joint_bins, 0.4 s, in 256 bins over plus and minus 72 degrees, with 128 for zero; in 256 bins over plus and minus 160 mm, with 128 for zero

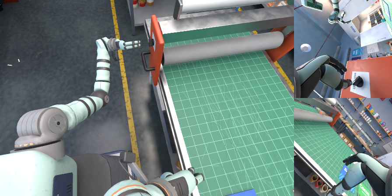R joints 134 42 -82 107 -119 102 -117, 403 36 1207, 0 0 -100, 100 0 0, 81, tips 13 -10 103, 18 89 104, 3 90 105. L joints 26 30 79 78 144 -116 -77, 402 599 1082, 100 0 0, 0 71 -71, 24, tips 13 -21 105, 18 -58 105, 4 -57 105. Torso joints 258. Camera 338 92 1606, 9 38 -92, 98 -19 1

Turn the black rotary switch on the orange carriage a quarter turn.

128 128 128 128 128 128 128 255 128 128 128 128 128 128 128 128 128 132 129 127 123 124 128 124 74 128 128 128 128 128 128 128 128 128 128
